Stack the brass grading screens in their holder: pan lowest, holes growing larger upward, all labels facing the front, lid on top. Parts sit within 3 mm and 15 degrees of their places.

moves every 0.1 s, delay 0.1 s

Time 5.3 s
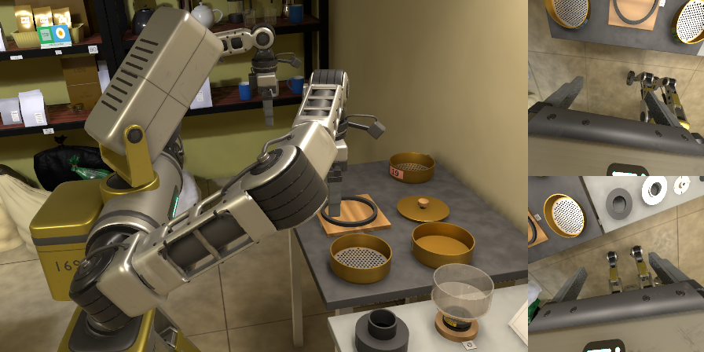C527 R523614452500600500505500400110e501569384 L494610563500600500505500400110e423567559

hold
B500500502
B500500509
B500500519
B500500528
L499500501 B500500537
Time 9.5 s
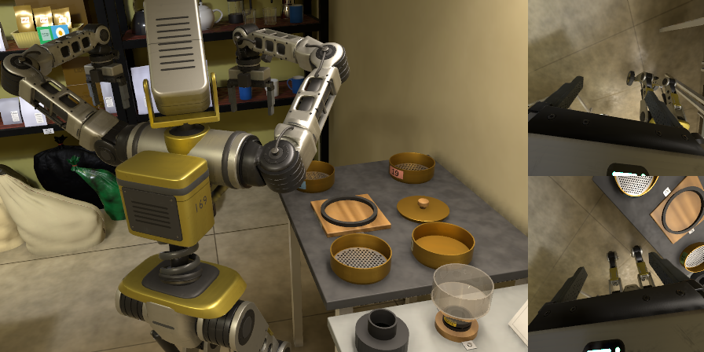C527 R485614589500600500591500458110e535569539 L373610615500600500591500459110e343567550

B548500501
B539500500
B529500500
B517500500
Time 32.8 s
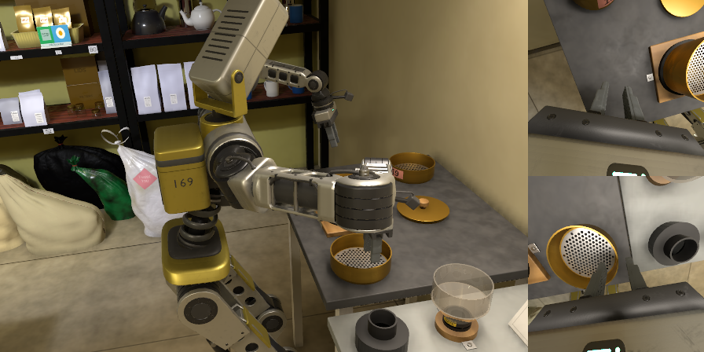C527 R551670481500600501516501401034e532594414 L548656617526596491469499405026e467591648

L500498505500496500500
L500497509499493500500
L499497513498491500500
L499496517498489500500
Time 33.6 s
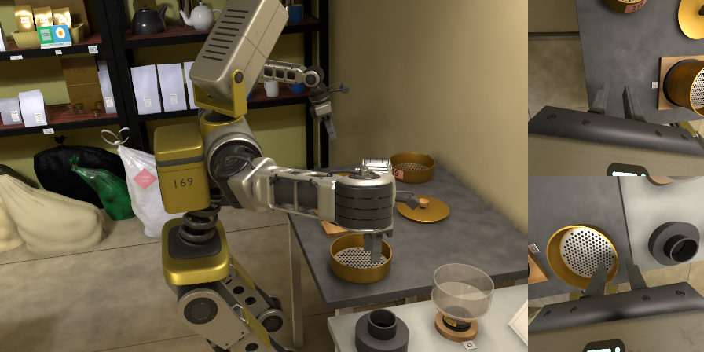C527 R551670481500600501516501401034e532594414 L548654626529595493489495401026e462593648

L494495528493478499500e484511502
L493497528492476499500e486510501
L492499528491474500500
L492500527489474500500
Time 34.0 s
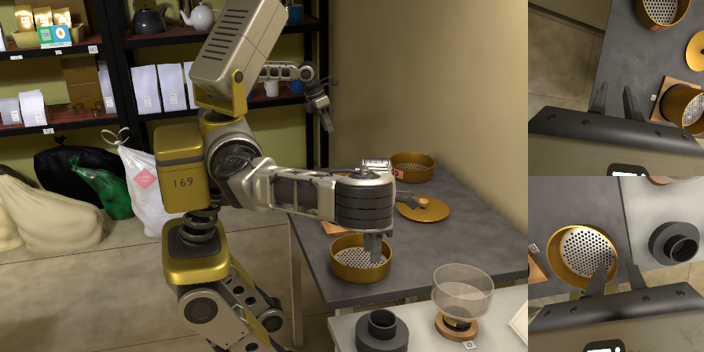C527 R551670481500600501516501401034e532594414 L545652639533594493525485404026e455597649

L492503526487473500500
L492505523486472500500
L493508520484472500500
Re500499500 L495510516482473501500e494525499
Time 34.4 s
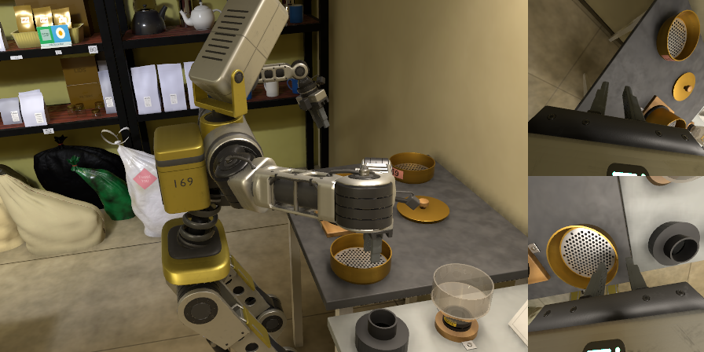C527 R551670481500600501516501401034e532594414 L542652650536593490559469426026e450606649

L498513511481473502500e498529498
L503515505478472502500e504531498
L506517499478474504500e508531497
L510516494478477505500e512530496
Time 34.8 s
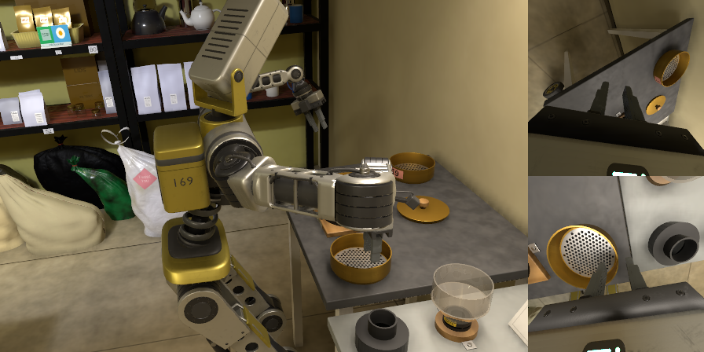C527 R551670481500600501516501401034e532594414 L541658655541589479582455466026e449617649

L516515488477479506500e518528495
L520514483477480507500e523525495
L525511477478482508500e527523494
L528508472478485509500e531522492
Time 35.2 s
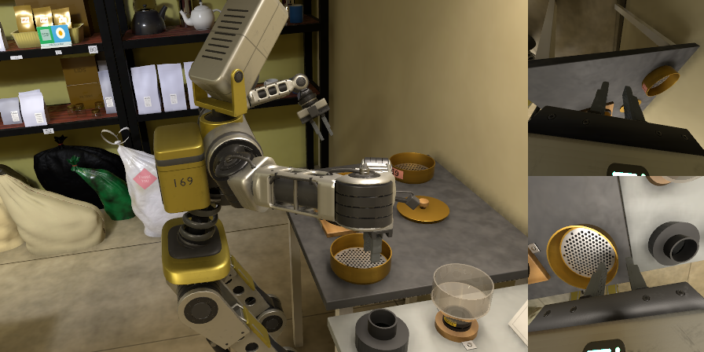C527 R551670481500600501516501401034e532594414 L547664650542583464591459509026e456629647

L532504467479487511500e537517491
L534499463481490512500e540511490
L535494460485492512500e542506489
L534491457489495513500e543500488
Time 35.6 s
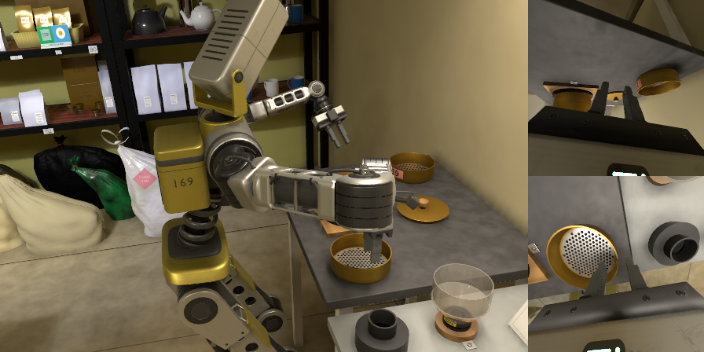C527 R551670481500600501516501401034e532594414 L560666636538576447591480537026e472636643

L532490455493499512500e543495487
L530489455498503510500e543488487
L526490456504507508500e541484486
L522491459510511505500e538480485
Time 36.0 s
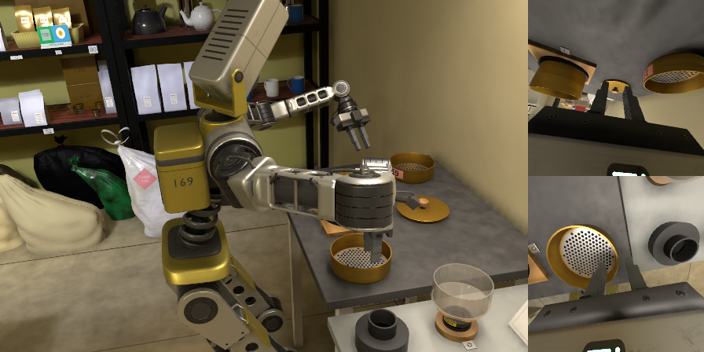C527 R551670481500600501516501401034e532594414 L574662618525575439592501540026e490635638

L518493464514514502500e534476486
L514494470516515501500e529475486
L511495477518515500500e526475486
L510494483519515499500e523473486
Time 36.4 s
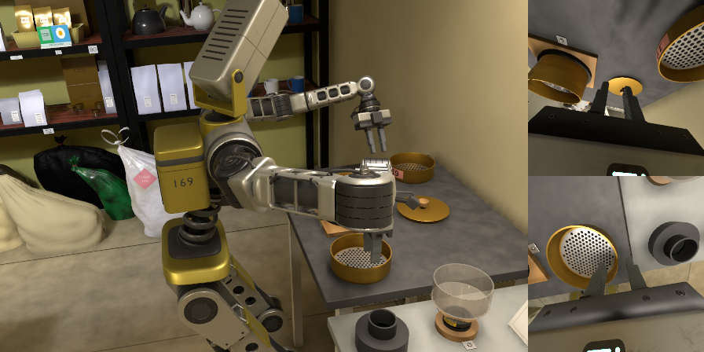C527 R551670481500600501516501401034e532594414 L582659602511587451597501522026e505625631

L509493489519514499500e518472487
L508491494519512499500e517471487
L508489498519511499500e513474487
Re500501500 L508487502519510498500e512473487
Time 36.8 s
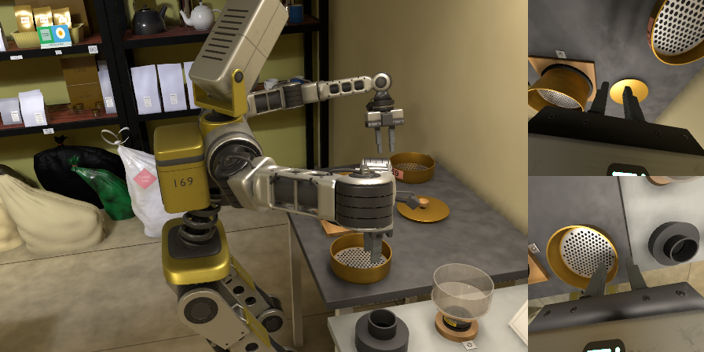C527 R551670481500600501516501401034e532594414 L586656597504597476600496501026e514613626

L507485505518508499500e510473487
L507484508518507499500e508473487
L506484509517506499500e506476488
L506483510516505498500e504478490
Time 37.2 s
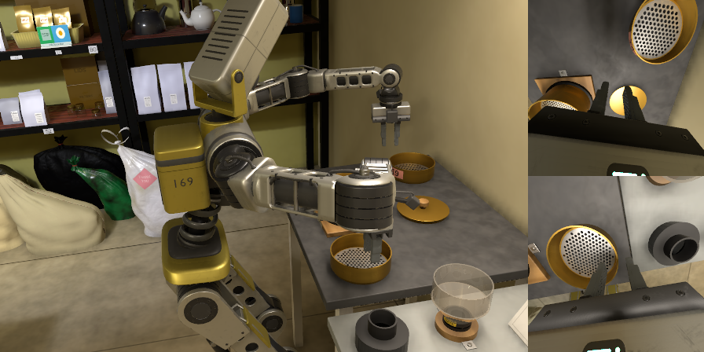C527 R551670481500600501516501401034e532594414 L589650599504600502599496487026e518602620

L505482511515504498500e504479490
L504482511514504499500e503481490
L504484510512503499500e502484491
L503485510510502499500e501486493
